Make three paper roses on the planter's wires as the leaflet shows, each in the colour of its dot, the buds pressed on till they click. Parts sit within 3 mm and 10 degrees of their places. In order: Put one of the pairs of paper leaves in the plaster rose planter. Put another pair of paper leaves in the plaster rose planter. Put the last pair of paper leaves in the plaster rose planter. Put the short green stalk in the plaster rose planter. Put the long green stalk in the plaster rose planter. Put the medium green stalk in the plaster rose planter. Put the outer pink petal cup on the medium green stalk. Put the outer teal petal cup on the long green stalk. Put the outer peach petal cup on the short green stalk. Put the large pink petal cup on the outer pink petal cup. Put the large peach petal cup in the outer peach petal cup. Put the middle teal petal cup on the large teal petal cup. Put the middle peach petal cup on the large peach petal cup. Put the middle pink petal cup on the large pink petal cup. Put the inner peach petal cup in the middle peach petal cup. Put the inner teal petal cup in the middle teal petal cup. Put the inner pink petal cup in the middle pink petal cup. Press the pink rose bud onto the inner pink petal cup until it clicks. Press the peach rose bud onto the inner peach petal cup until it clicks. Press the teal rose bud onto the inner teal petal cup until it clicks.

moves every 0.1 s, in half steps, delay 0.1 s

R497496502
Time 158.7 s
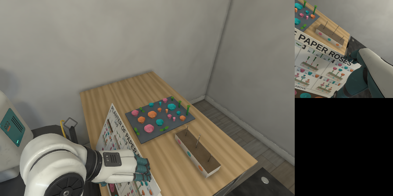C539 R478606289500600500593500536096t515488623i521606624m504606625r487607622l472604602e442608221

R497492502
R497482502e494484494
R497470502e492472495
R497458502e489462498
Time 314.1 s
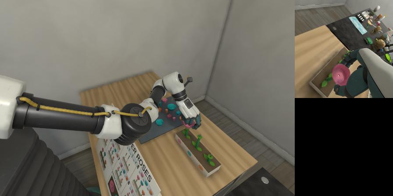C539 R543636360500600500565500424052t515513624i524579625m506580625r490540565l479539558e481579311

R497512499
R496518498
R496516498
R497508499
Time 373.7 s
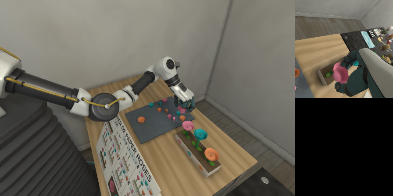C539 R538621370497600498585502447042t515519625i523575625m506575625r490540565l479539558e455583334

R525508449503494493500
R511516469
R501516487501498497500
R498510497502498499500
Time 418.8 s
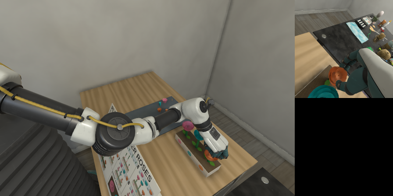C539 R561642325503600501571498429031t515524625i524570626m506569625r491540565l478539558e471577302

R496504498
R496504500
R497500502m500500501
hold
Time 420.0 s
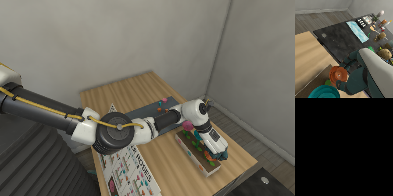C539 R561644324503600501571498429033t515523624i524571626m506571626r490540565l478539559e470578304

hold
hold
hold
hold
R494486499
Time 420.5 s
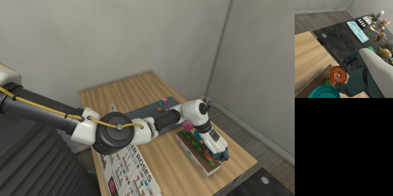C539 R561644324503600501571498429042t515518624i524576626m506576626r491540566l478539559e470578304

R496474498
R498454497498508501500
R497436499497516502500
R490420518497522502500
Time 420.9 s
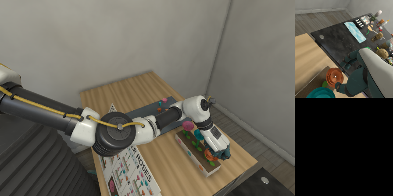C539 R561638324503600500568498427043t515518624i524576626m506576626r491540566l478539559e472576301

R479412534498526501500
R468416551500526500500
R461424555502524499500
R460436553502522499500
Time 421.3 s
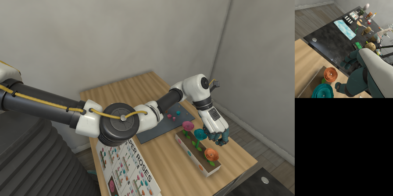C539 R557621332502600499554498416043t515518624i524576626m506576626r491540566l478539559e474572306

R466450543502518499500
R473462532502512499500
R481472519500508500500
R486482511500504500500
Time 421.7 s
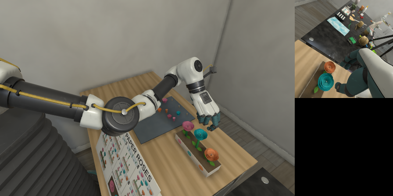C539 R552612340504600500544498410043t515518624i524576626m506576626r491540566l478539559e474572313

R490490506
R494494502
hold
hold
B501500504
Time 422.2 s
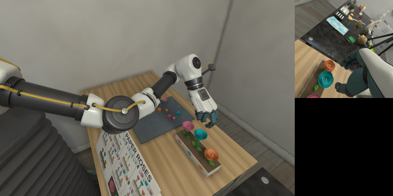C539 R550610342503600499543498410043t515518624i524576626m506576626r491540566l478539559e474572314

B502500517
B504500534
B505499550
B507499560
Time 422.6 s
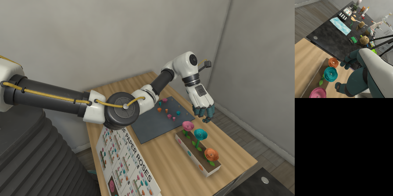C539 R549610352503600500548498412043t515518624i524576626m506576626r491540566l478539559e474572321

B507500565
R497496502500502500500 B507500564
R494494499 B506500558
B505500545
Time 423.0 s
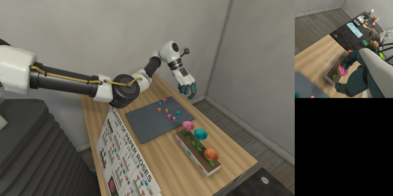C539 R542611385503600500561498421043t515518624i524576626m506576626r491540566l478539559e472572346

B503500529
B502499513
B502497512
B504494526
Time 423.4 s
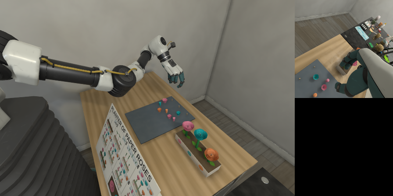C539 R532610409503600500570498428043t515518624i524576626m506576626r491540566l478539559e469572358

B506491544
B508489557
B509488564
B510487565
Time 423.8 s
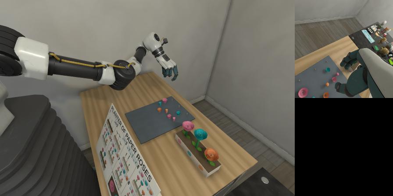C539 R524610431503600501578499437043t515518624i524576626m506576626r491540566l478539559e467572374

B509488561
B508490551
B505493537
B502496519
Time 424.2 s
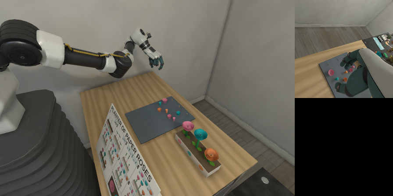C539 R507611464503600501588498452043t515518624i524576626m506576626r491540566l478539559e460572396

hold
hold
hold
hold
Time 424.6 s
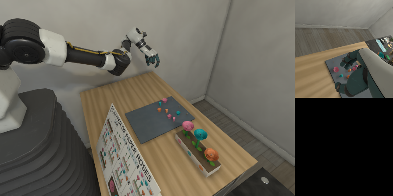C539 R502610469503600502589498455043t515518624i524576626m506576626r491540566l478539559e459572400

hold
R504504500499496498500
R515512498501492497500
R530532491500484496500
